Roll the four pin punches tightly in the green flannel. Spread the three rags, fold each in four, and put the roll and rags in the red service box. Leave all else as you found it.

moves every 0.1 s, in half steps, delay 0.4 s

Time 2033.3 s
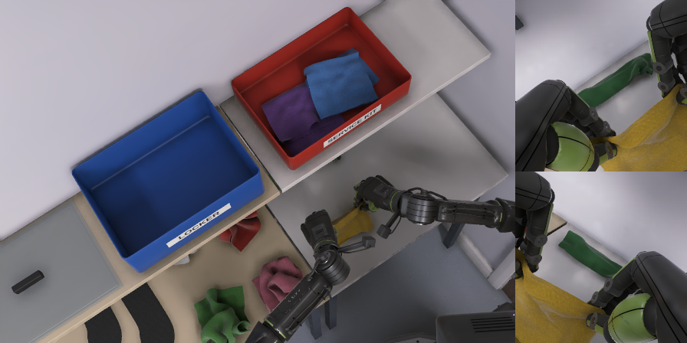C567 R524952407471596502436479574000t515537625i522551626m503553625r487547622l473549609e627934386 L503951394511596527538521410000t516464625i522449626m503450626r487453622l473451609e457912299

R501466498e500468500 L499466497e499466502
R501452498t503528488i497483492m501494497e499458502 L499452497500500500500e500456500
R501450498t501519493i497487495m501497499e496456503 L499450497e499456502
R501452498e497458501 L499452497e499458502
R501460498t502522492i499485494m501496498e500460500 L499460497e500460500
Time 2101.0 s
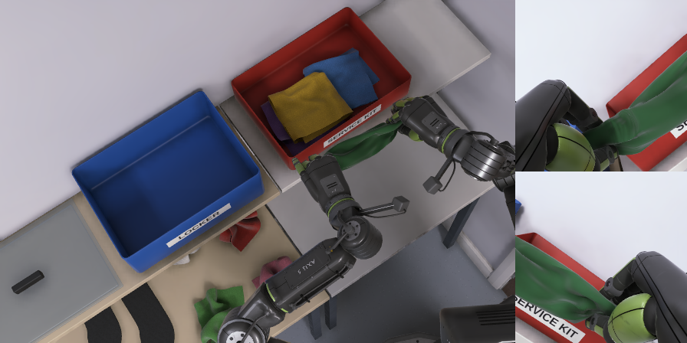C567 R538847417460582540447443562001t515536625i522552626m502552627r488547622l473549609e605885402 L499846392474584548530554422000t517468623i521452625m505453625r488453622l473416610e460847308

R507498520498500499500 L504498521498500499500e511496513
R508498527 L504498525497500498500e513494514
R507498529498500499500 L503498527e514498517
R507498529498500499500 L505498528498500499500e515498518
R508496527498500499500 L505496528497500496500
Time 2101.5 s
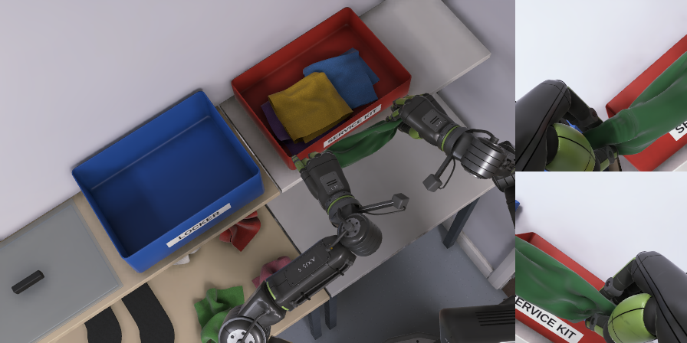C567 R538847419460582540447443562001t515536625i522552626m502552627r488547622l473549609e606886402 L499846394474584548531554422000t517468623i521452625m505453625r488453622l473416610e461847309

R507496524498500499500 L504496525
R505494519 L503496520498500499500
R504496514500500500500 L502498513
R502496505 L500496504
R501496498
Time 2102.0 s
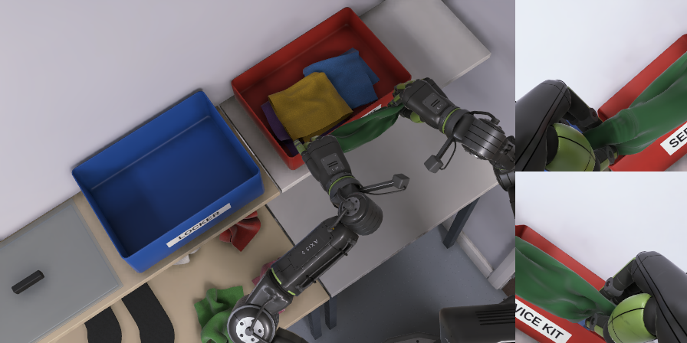C567 R540848427461584538446446564001t515536625i522552626m502552627r488547622l473549609e609886402 L501846403476586545532551420000t517468623i521452625m505453625r488453622l473416610e465846313

hold
hold
hold
B507500500
B519500500
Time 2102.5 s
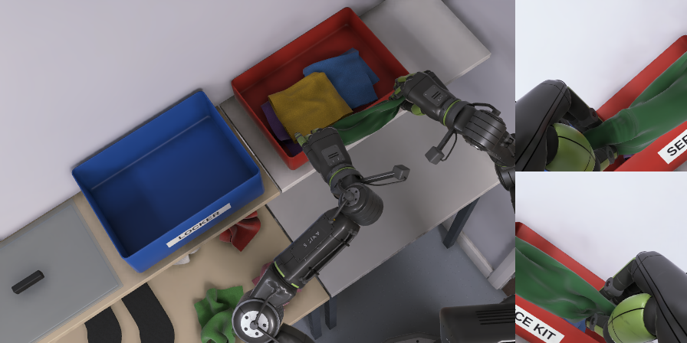C567 R541848430461584537445446564001t515536625i522552626m502552627r488547622l473549609e609886403 L501846406476586545532550420000t517468623i521452625m505453625r488453622l473416610e467846316

B531500500
B537500500
B536500500
B528500500
B516500500
hold
